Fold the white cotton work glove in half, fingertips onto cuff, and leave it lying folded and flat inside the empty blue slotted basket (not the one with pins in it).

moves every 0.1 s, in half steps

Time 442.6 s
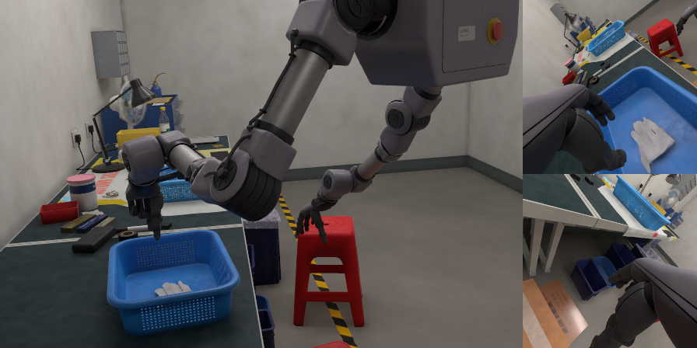C514 R532656662500600500439500579096t515488623i526605624m505606625r484606622l460602603e594554605 L434602546500600500526500403047t515484624i523422625m505422625r489460566l473462559e492557461

done
